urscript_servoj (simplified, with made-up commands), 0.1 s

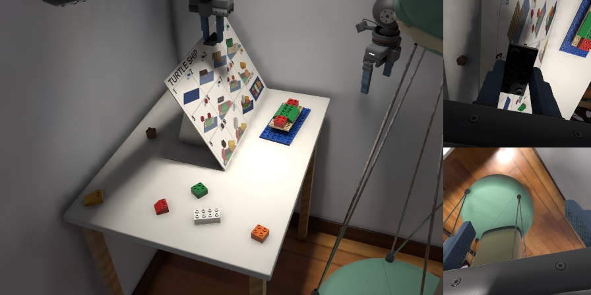R joints -30 15 -10 133 7 -101 18, 320 -225 852, 0 0 -100, -1 -100 0, 110. L joints 73 34 -99 106 70 -76 5, 678 63 987, 0 0 -100, -94 -34 0, 31. Torso joints 927. Base. Camera -154 839 1548, 56 -52 -65, -71 -70 -5
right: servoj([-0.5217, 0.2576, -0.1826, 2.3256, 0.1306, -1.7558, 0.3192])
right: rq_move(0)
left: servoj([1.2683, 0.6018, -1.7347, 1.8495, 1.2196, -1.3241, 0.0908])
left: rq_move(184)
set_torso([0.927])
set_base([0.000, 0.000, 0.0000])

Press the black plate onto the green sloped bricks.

left: servoj([1.2176, 0.5662, -1.7549, 1.8647, 1.1638, -1.3092, 0.1446])
left: rq_move(255)
set_base([0.000, 0.000, -0.0003])
